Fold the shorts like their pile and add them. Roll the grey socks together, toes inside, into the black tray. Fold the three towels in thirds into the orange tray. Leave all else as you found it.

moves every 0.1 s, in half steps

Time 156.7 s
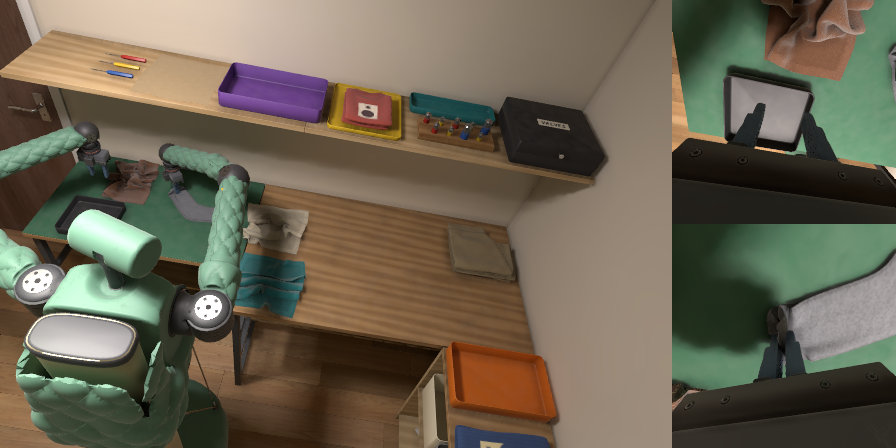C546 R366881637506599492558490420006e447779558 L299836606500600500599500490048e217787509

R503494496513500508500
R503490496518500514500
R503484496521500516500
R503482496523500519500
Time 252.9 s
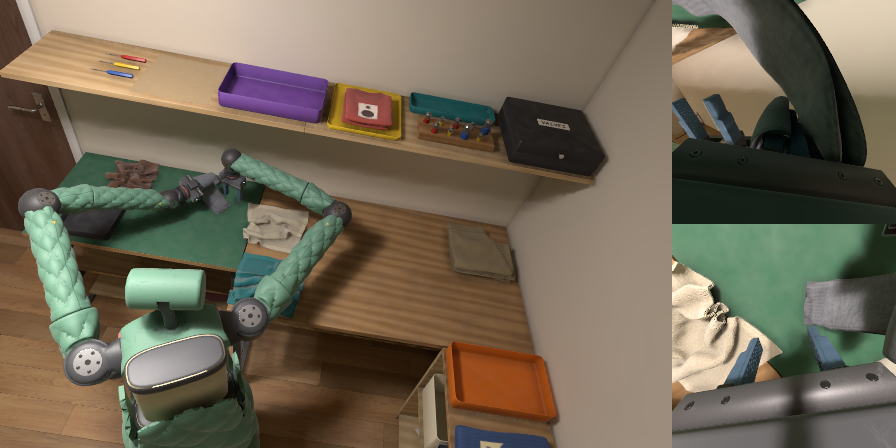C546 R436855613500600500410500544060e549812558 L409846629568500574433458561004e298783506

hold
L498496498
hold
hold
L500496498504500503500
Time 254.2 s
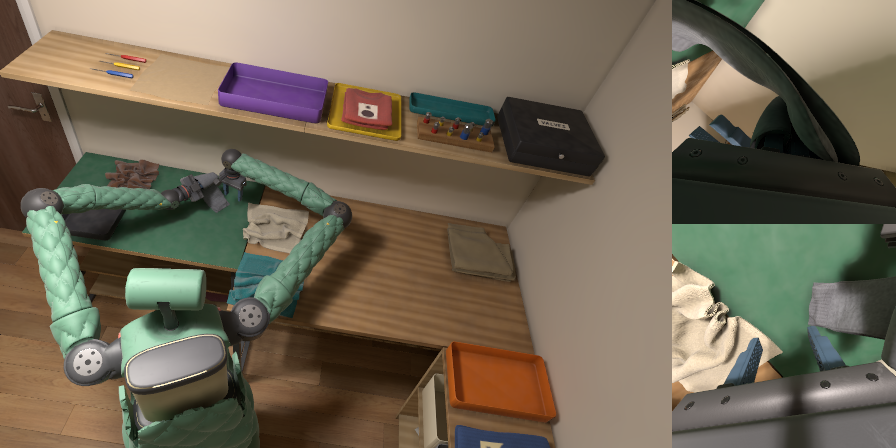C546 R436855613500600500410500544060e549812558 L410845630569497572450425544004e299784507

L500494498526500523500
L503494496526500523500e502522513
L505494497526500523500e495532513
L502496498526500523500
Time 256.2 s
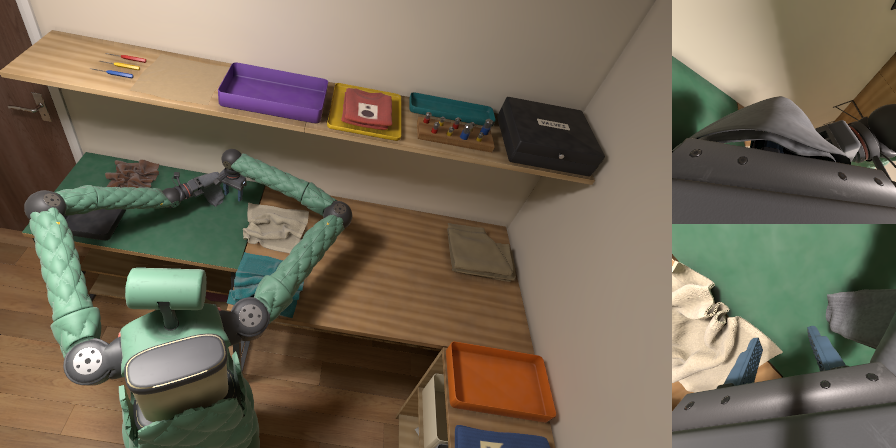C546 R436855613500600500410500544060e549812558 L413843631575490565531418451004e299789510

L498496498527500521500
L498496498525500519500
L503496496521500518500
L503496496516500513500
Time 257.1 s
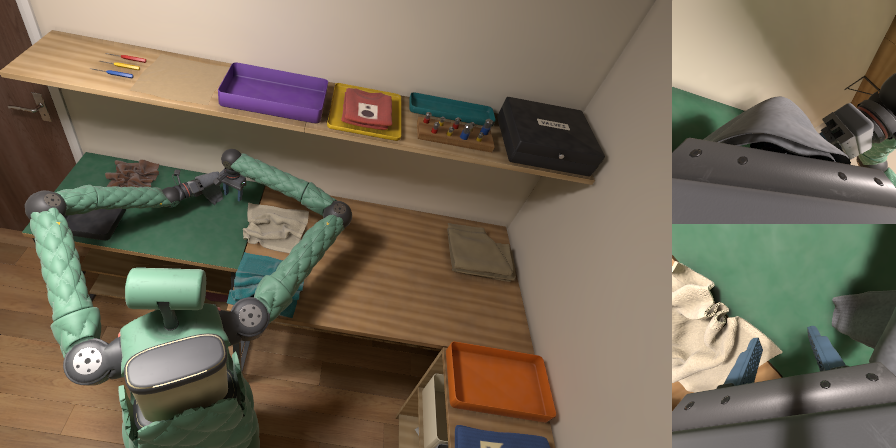C546 R436855613500600500410500544060e549812558 L414843631577490563543436437004e299789510

R504488499498504500500 L499496496507500505500
R508480500496510499500 L497496493513502508500
R512472500492514499500 L498496491516504511500
R512466500490516500500 L496496489519506516500e500520508
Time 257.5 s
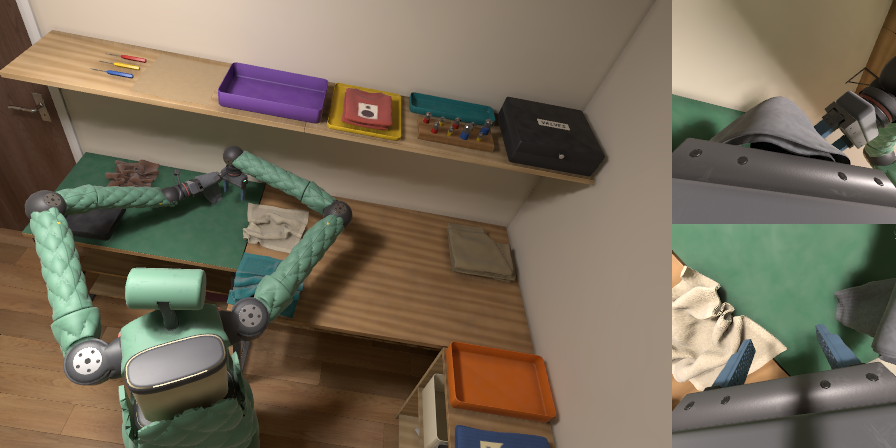C546 R438852614500600496413502550080e549811558 L414843630579489561546444431004e299789510

R512462502488518500500 L496496489523506517500e489530506
R510464502488520498500 L492496488525506517500e493526507
R508466501488520498500 L492494486525506517500e505508507
R508470500488520500500 L493496484525506517500
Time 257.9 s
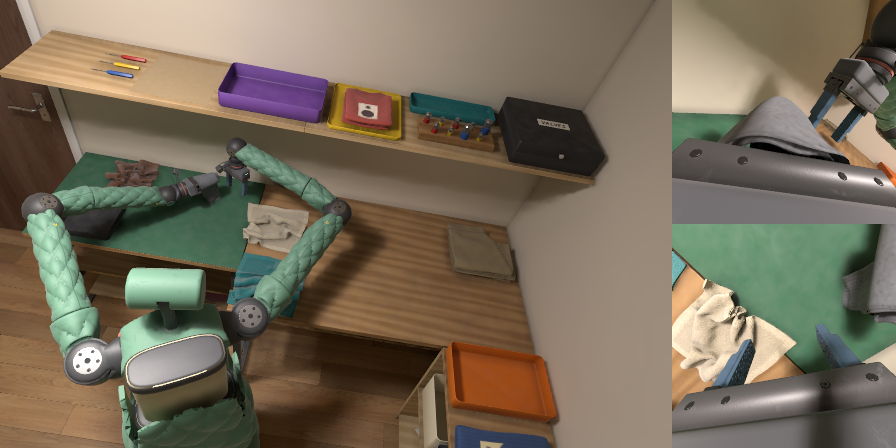C546 R440845615500599487421508561080e548809558 L412843628583490555548463421004e296791509

R506468499488520500500 L495494483525508517500
R502472498488520498500 L493494482526508515500e499516506
R498476498489518496500 L491494484526508515500e487532506
R493478497487518495500 L489496484528510513500
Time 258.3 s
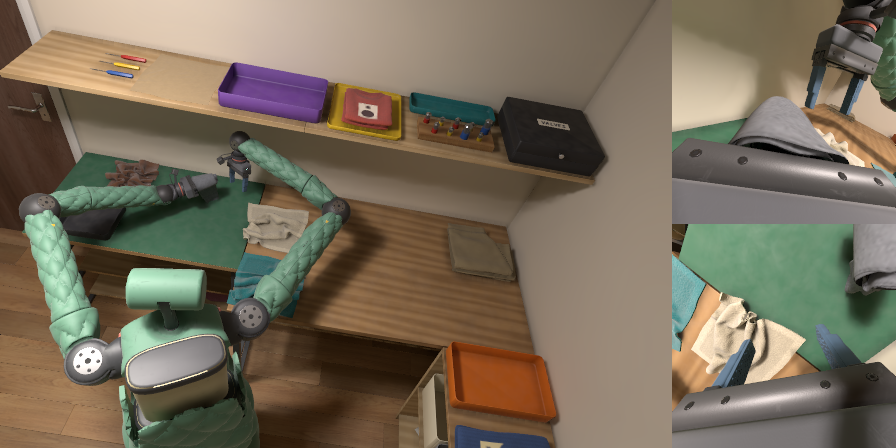C546 R441839615498598478431515571080e546807559 L411843625587490548547485413004e293792508

R490478498485518495500 L491494482528510513500
R490478498485516495500 L492496478528510513500e497518506
R488478498487516495500 L490494476526512513500e489528504
R480478496485518493500 L486494475526512511500e489524502
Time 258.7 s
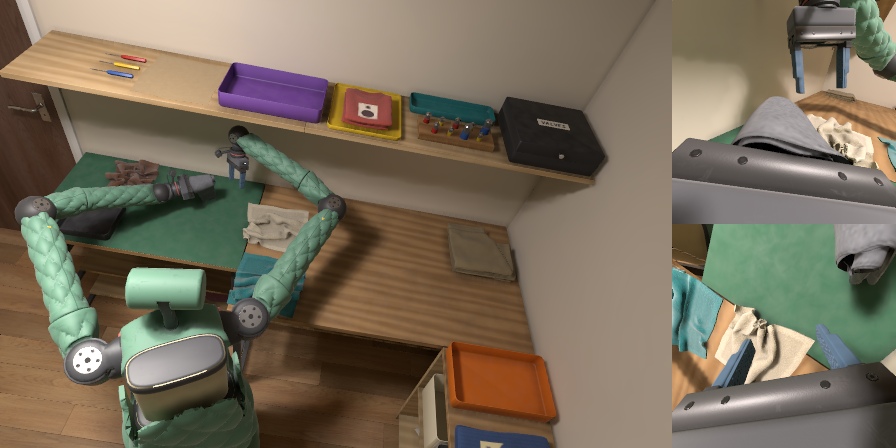C546 R439836615498595469440524576080e542805561 L409842622591490541541505409004e290794506

R478480496485518493500 L485492473529514509500e489526502
R478482498485516495500 L485492473529514509500e487532504
R476482498485516495500 L485494473529514509500e489530504
R474484497485518495500 L485494471531514508500e491528504
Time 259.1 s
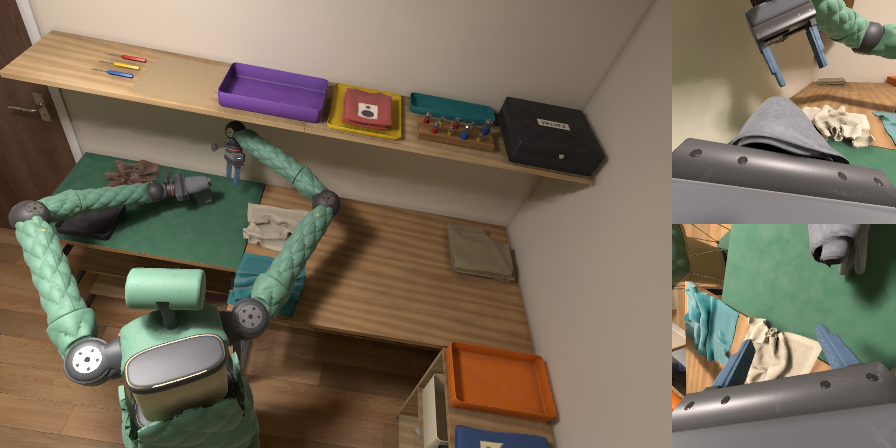C546 R434832615497590457453537580080e536803564 L406841616596490528530529409004e286798505

R474488497487516495500 L485494471529514507500e487532502
R476490498487516495500 L485494473529512507500
R474490497485516493500 L486494475529512506500
R474492495485516491500 L488494475530512504500
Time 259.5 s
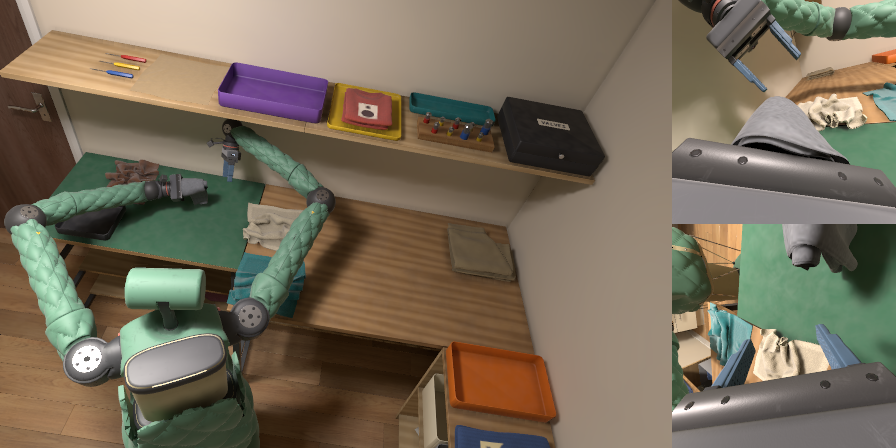C546 R429830615495585448465547581080e530803566 L403841611598490516519550416004e282801503

R472494495486516489500 L486494475532512504500
R471496493486514489500e456494516 L484494475532512504500
R469494490486514489500e456496516 L484494477530510504500
R469494490486514489500 L486492475530510502500
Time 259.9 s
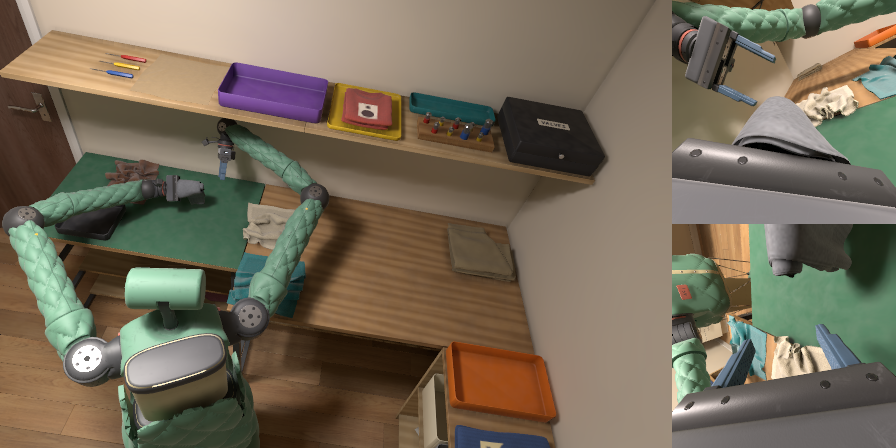C546 R423830614495579439478559578080e524801568 L400840606599490506511568428004e280802502

R466494487486514489500 L488492475530512502500
R464496487486514489500 L486494477530512502500
R462496487486516489500 L486496477531510500500
R462496487486516489500e454502516 L488496477527510499500e487554506
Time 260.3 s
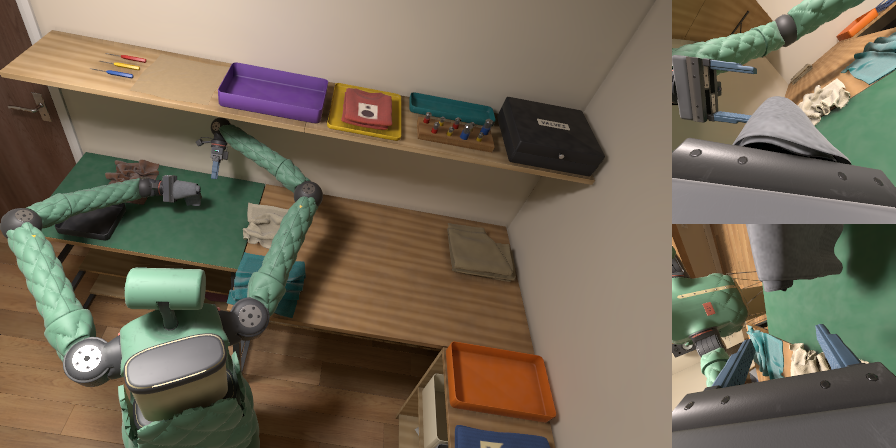C546 R415829612495573431492568573080e517801571 L397840601599491496505583444004e278805501

R462496487486514489500 L490496480522508500500e481572505
R462496487488512490500 L490496486516506499500e487560504
R468496488489510492500 L494496491511504498500e499542508
R479496490493508495500 Le504526509
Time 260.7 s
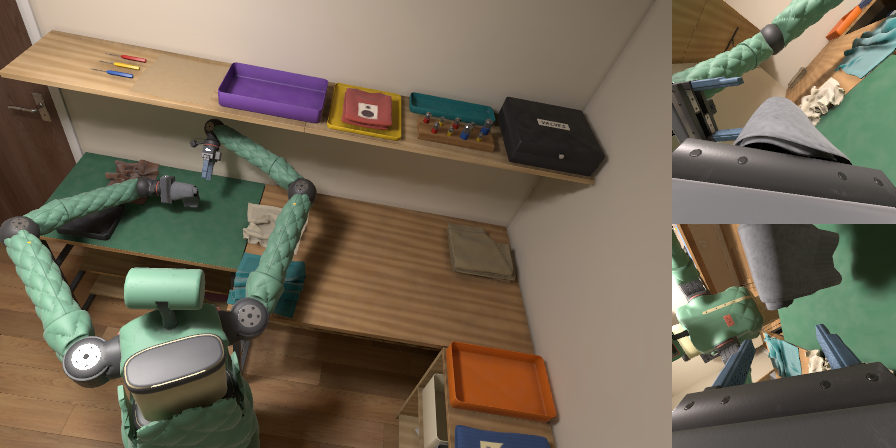C546 R407829610493566425504575566080e511800572 L395840599599491490503589455004e274814500

R487496492494506497500 L500494498502500500500
hold
hold
hold
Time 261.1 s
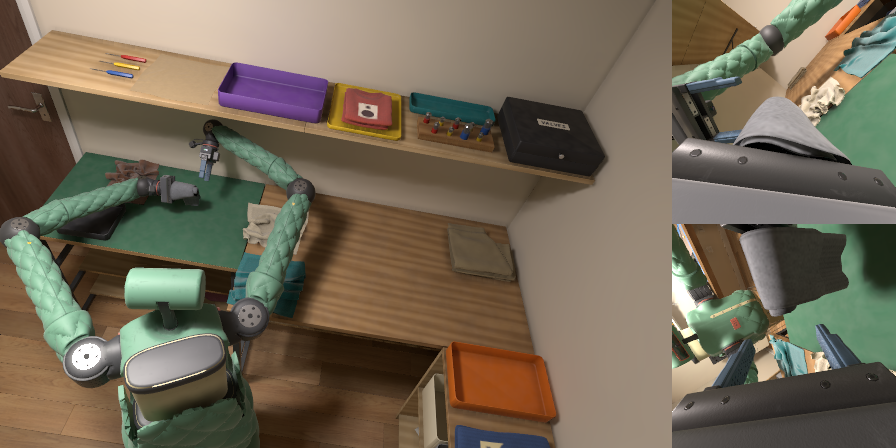C546 R406829609492564424507577564080e511800573 L396839599599491490503589455004e274815500

hold
hold
R498496498
hold
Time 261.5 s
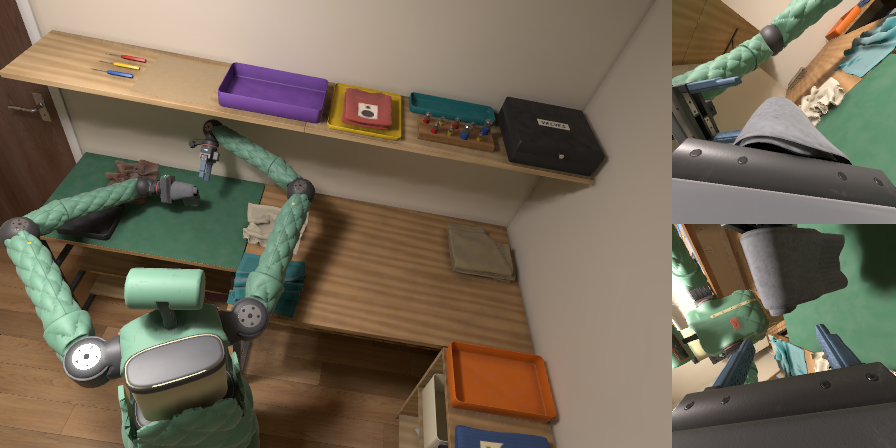C546 R406829609492564424506577564080e510800573 L395840599599491490503589455004e274815500

hold
hold
hold
hold
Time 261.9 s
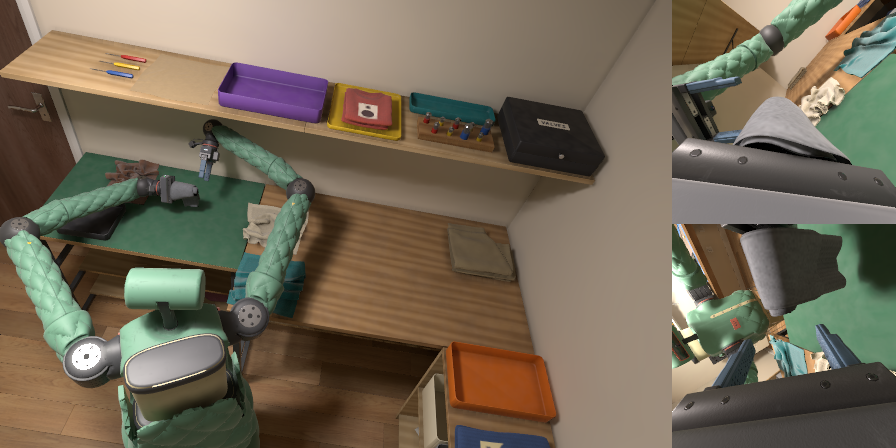C546 R406829609492564424506577564080e510800573 L396839599599491490503589455004e274815500

hold
hold
hold
hold
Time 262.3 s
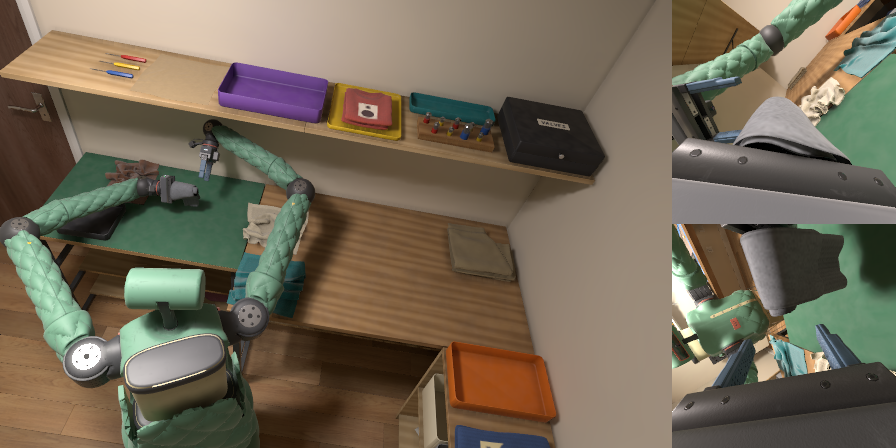C546 R406829609492564424506577564080e510800573 L396839599599491490503589455004e274815500

hold
hold
hold
hold
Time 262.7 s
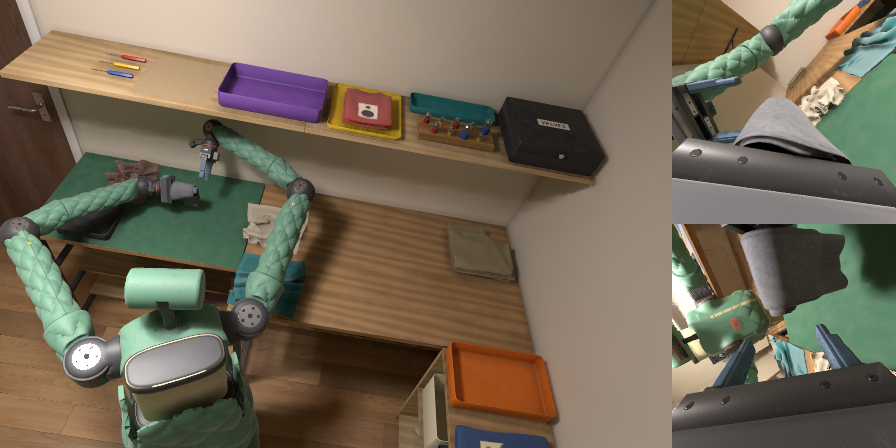C546 R406829609492564424506577564080e510800573 L396839599599491490503589455004e274815500

hold
hold
hold
hold
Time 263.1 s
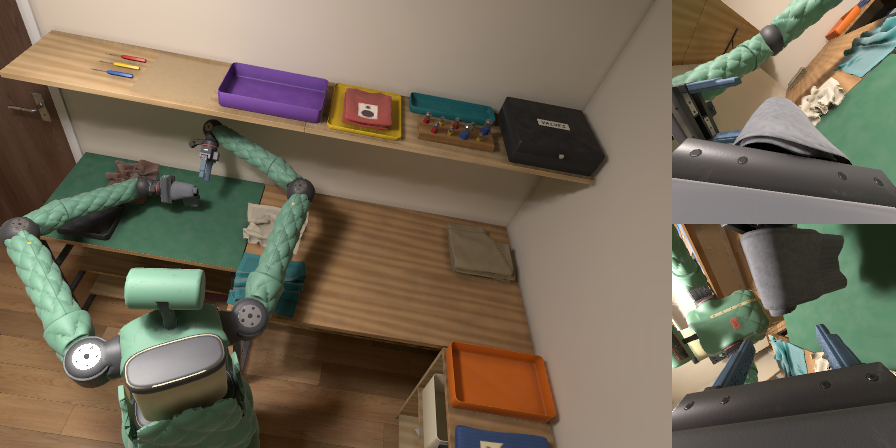C546 R406829609492564424506577564080e510800573 L396839599599491490503589455004e274815500

hold
hold
hold
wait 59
R494498497
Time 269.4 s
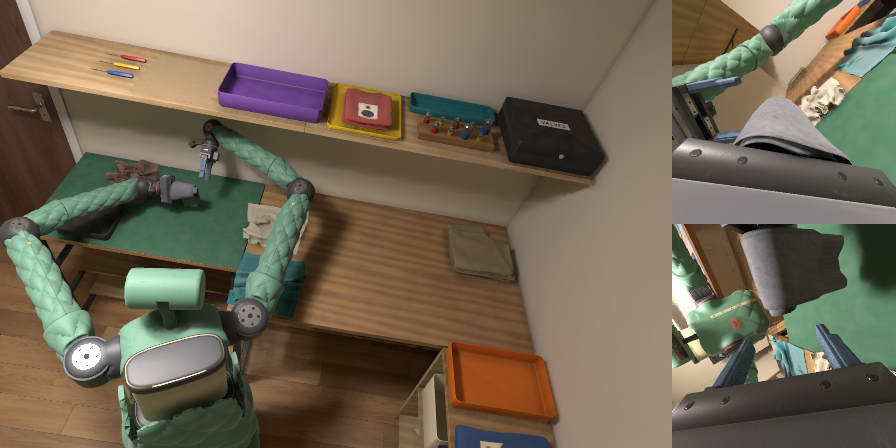C546 R406829609492564424506577564080e510800573 L396839599599491490503589455004e274815500

R486498497
R476500496
R467504494
R463506491
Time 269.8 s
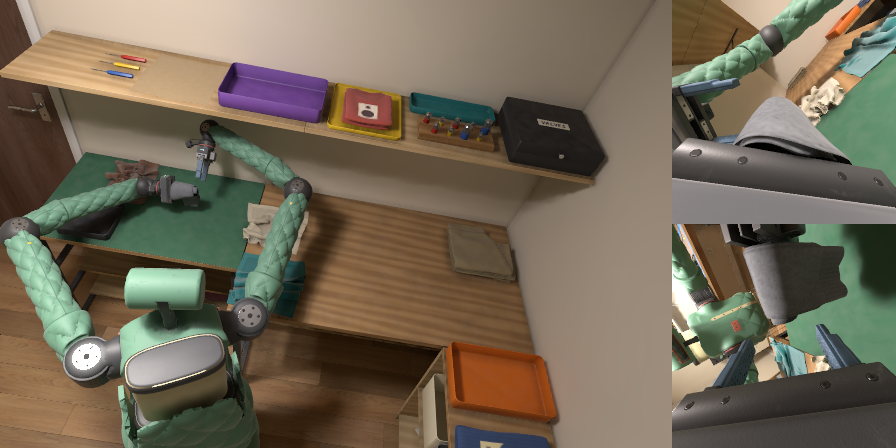C546 R402830609492564424507577564080e507801574 L395839599599491490503589455004e274815500

R461508489e457508512
R468510486e464506509
R473514481
R476518475
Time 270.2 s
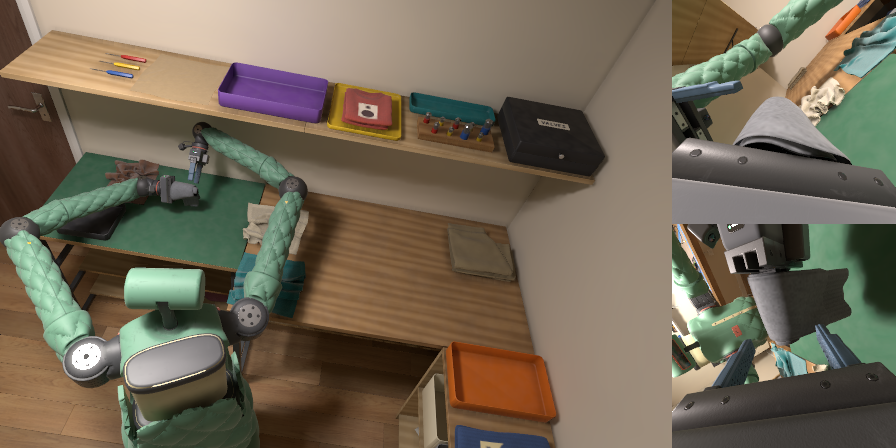C546 R394833607492564424506577564080e503801575 L396840599599491490503589455004e274815500

R481520472
R486522469
R490522468
R492522466e495512505
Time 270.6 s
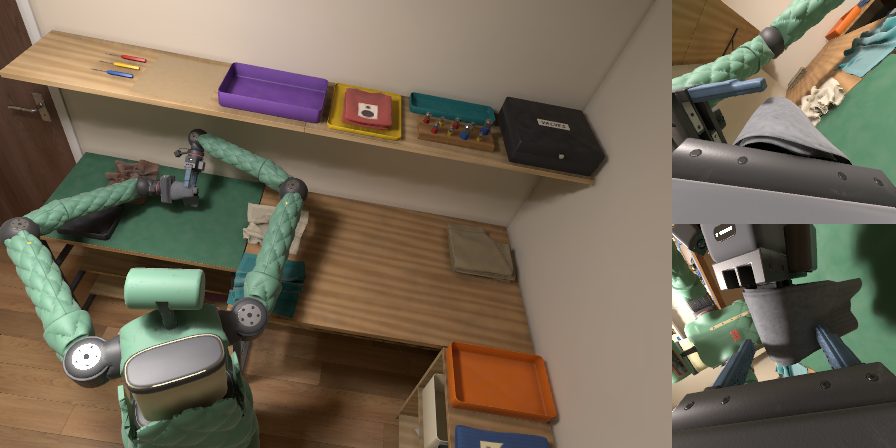C546 R391839601492564424507577564080e504803575 L396839599599491490503589455004e274815500

R496522467
R496520469
R497518475 L499498496
R497510483
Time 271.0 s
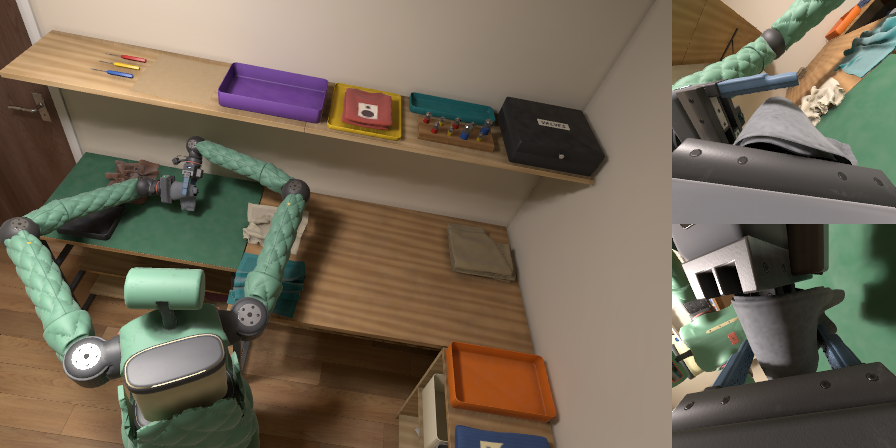C546 R390844595492564424506577564080e506804575 L395840599599491490503589455004e274815500

R498506487
hold
hold
hold
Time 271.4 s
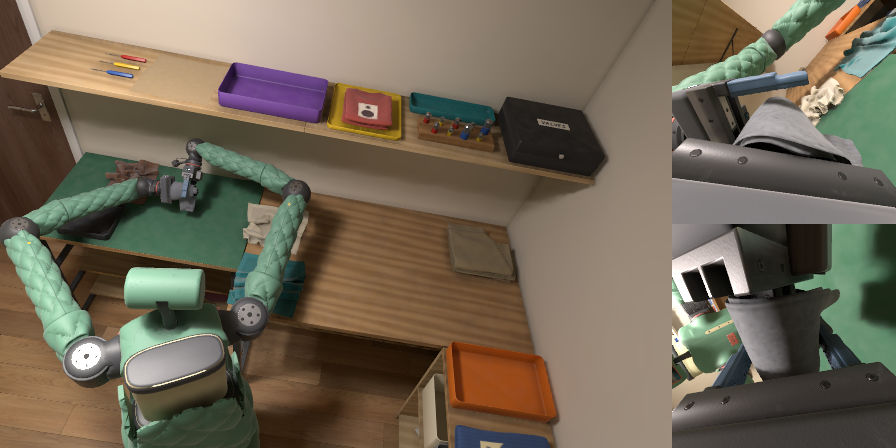C546 R390845593492564424506577564080e507805575 L395840599599491490503589455004e274815500

R500496498500500500497
hold
hold
R499498496500500500497
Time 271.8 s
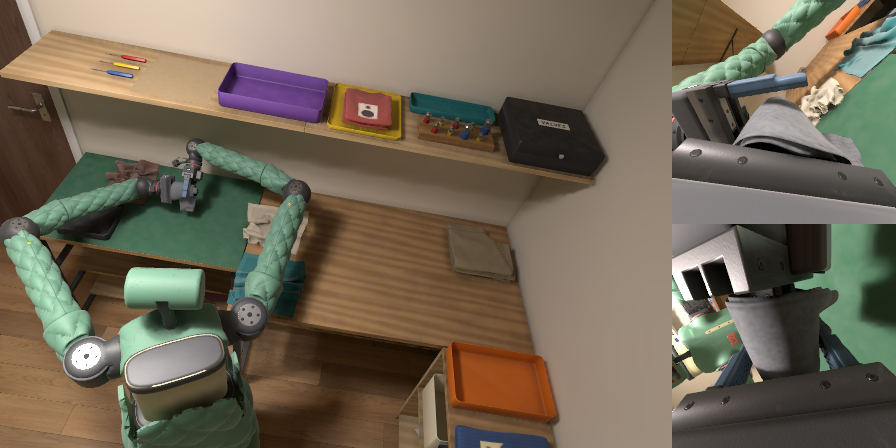C546 R390845593492564424506577564077e507805575 L395840599599491490503589455004e274815500

hold
R498496498500500500497
R498496498
R498496498502500500497
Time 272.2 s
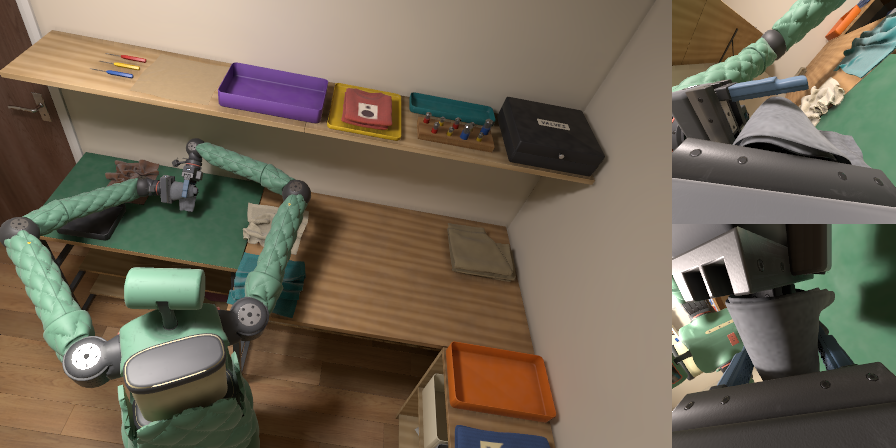C546 R390845593492564424506577564071e507805575 L395840599599491490503589455004e274815500

hold
R501496496500500500497
hold
R498498498500500498497
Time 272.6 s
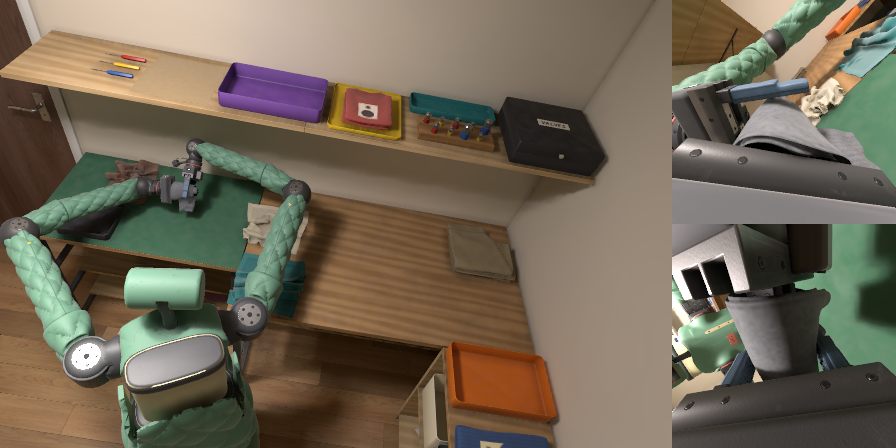C546 R390845593492564424506577564065e507805575 L396839598599491490503589455004e274815500

hold
R498496498500500500497
hold
R501496496500500500497
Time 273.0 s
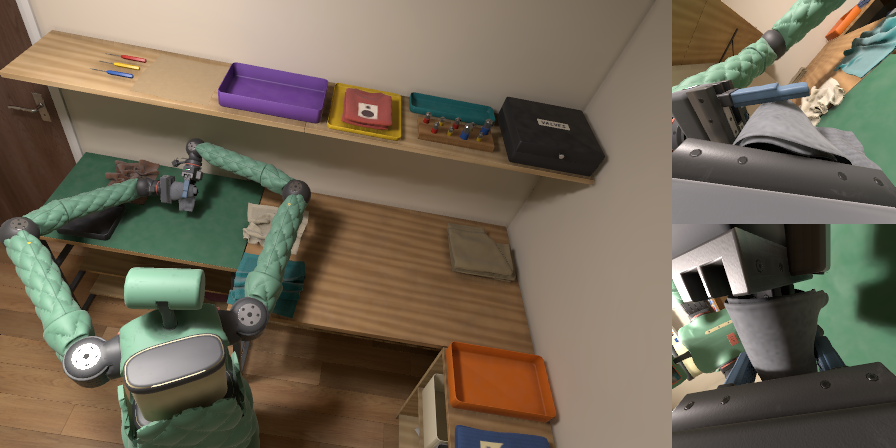C546 R390845593492564424507577564060e507805575 L395839598599491490503589455004e274815500

hold
R498496498500500500497
hold
R499496496500500500497
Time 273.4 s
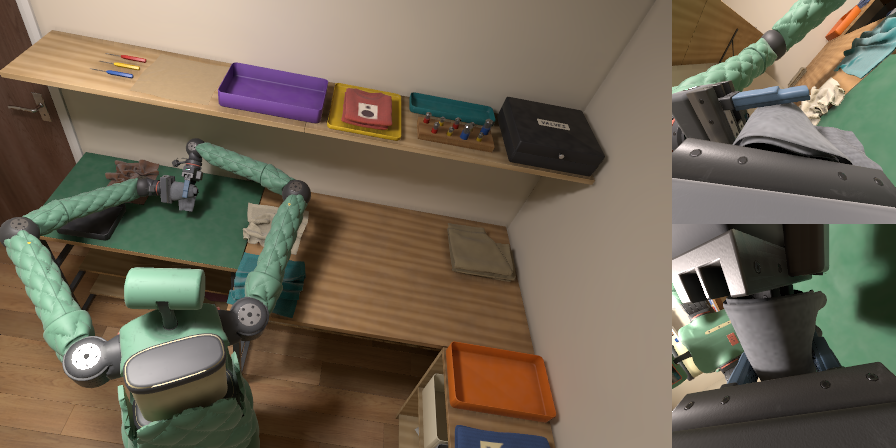C546 R390845593492564424507577564055e507805575 L395839598599491490503589455004e274815500

hold
R499496496500500500497
hold
hold
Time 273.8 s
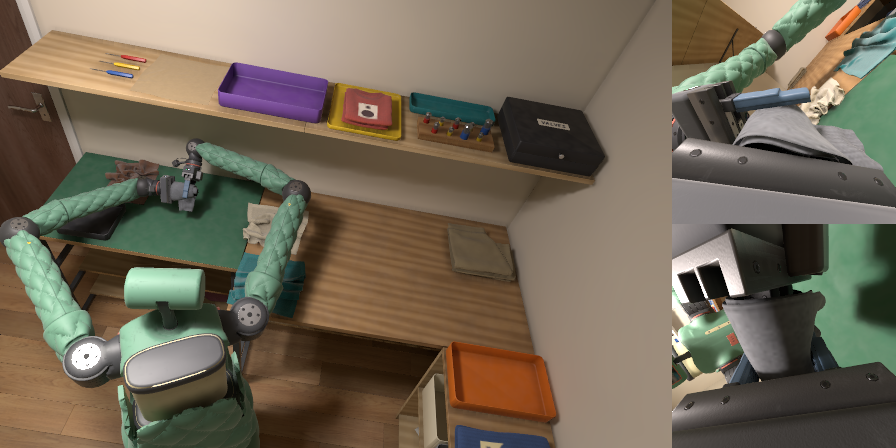C546 R390845593492564424507576564051e507805575 L396839598599491490503589455004e274814500

hold
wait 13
L498498500502500500510
L498498500502500500506
hold
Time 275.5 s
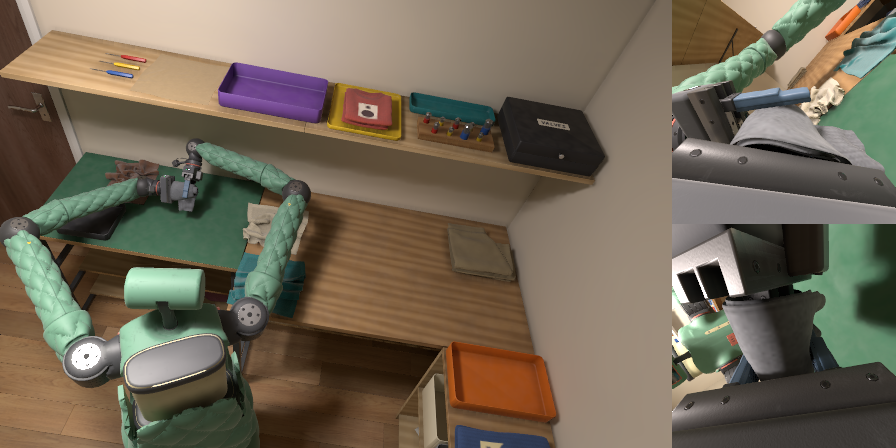C546 R390845593492564424507576564052e507805575 L395839598599491490503589455011e274814500

L498498498502500500497
hold
L500498498500500500503
hold
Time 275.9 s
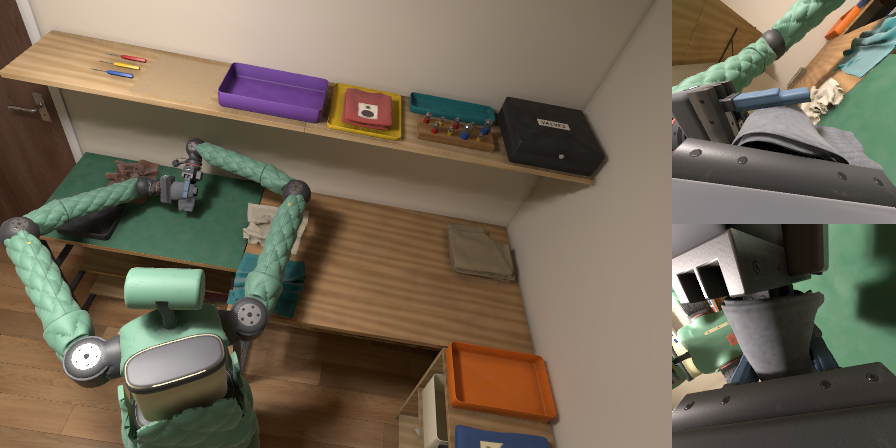C546 R390845593492565424507576564051e507805575 L395839598599492490503589455007e274814500

hold
R499494496 L498498500
L496498499
L494498499
L490498498
